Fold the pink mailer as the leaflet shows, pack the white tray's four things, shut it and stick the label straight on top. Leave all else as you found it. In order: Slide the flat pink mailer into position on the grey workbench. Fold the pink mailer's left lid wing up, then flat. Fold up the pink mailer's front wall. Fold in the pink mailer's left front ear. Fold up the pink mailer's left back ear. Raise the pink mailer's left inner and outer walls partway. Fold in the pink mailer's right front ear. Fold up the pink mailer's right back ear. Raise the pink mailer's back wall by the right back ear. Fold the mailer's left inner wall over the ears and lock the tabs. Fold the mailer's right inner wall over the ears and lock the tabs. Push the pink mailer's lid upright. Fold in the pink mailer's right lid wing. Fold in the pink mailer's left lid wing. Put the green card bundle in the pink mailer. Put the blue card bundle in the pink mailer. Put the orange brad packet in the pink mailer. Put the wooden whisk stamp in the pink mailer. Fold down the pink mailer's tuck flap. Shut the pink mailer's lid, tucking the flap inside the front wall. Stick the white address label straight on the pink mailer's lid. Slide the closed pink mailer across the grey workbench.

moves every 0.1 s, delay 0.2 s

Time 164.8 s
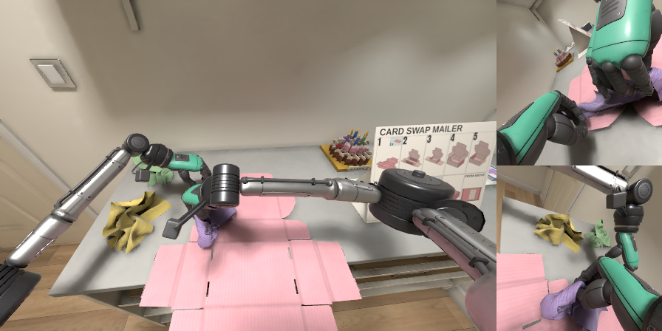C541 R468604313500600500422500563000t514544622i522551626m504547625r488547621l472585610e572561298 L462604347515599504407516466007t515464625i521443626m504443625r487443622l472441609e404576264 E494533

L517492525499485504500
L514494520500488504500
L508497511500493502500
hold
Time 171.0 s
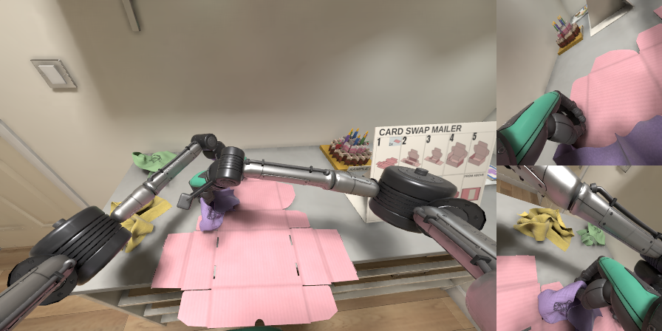C541 R469605326500600500422500563000t514544622i522550626m504547625r488547621l472585610e572560299 L493619367501600502413502451000t514459623i521445625m504444625r487443622l472441609e432572282 E494533

R488516490507504508500 L497516495t510521503i501487503
R487517489508504510500 L497517495
R489517490508502510500e503519490 L498518496
R490518492509500511500e505519489 Lt503514503
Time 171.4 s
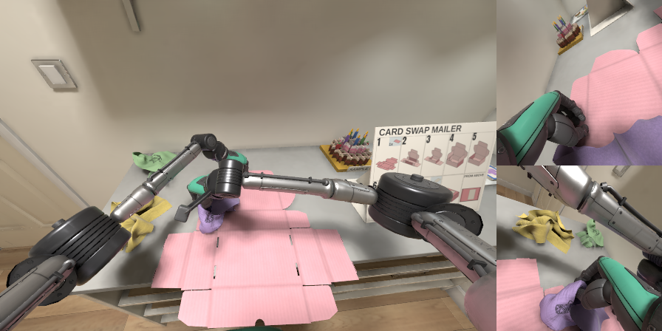C541 R465609324492599508426489566000t514544622i522550626m504547625r488547621l472585610e573566297 L492618367501600502413502450010t520466624i521441626m504441626r487443622l472441609e432572282 E494533

R493514495507499508500e505515490 Lt501513503i501491502m500499501
R497508498503499504500 Lt500512503i501492502
R501499503499500499500 L500501502500500500500t499512503
Lt498511503i501494502m501500501
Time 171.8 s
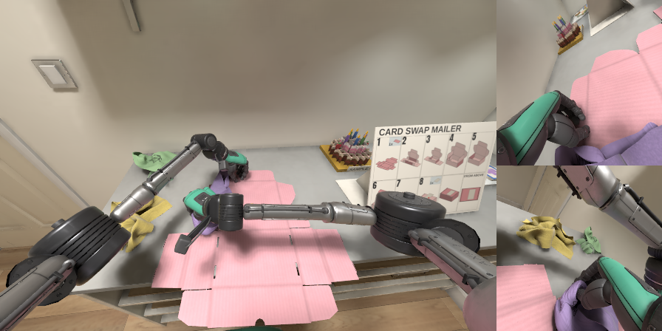C541 R461615321480596518428473564000t514544622i522550626m504547625r488547621l472585610e574572293 L492618367501600501413501450011t520466625i521440626m503441626r487443622l472441609e432572282 E494533

R500499502 Lt497509502i500498501m501502500
Lt496501500i499507499m500503499
Lt495498499i499509497
Lt495496499m500501499
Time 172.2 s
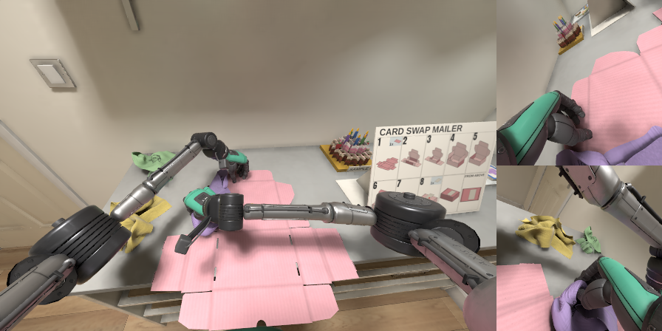C541 R461614321482597517428475565000t514544622i522550626m504547625r488547621l472585610e574571293 L493618367501600501413501450022t520475627i522434628m504441627r487443622l472441609e432572282 E494533

Lt495494498i500503499
Lt495493498
Lt497488498i500503500m500504500r500505500l500502500
L500501500t499490499i500505500m500506500r500506500l500504500
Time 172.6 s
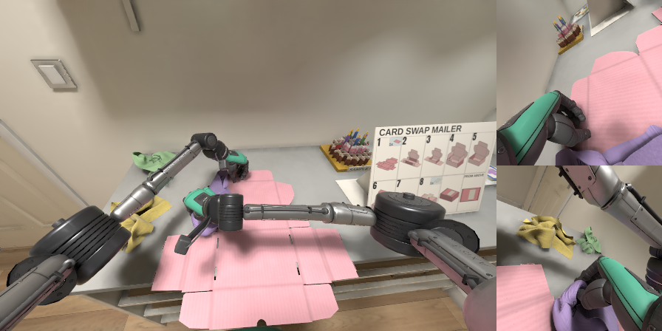C541 R461614321482597517428475565000t514544622i522550626m504547625r488547621l472585610e574571293 L492618367500600501413501450013t516471626i521443625m504443626r487443622l472441609e432572282 E494533

L500499499t500491499i500505500l500504500
L498499498i500502499m500502499l500504500
L496500496t502485495i499507497m500504498
L495500495t504472487i499514494m500508496
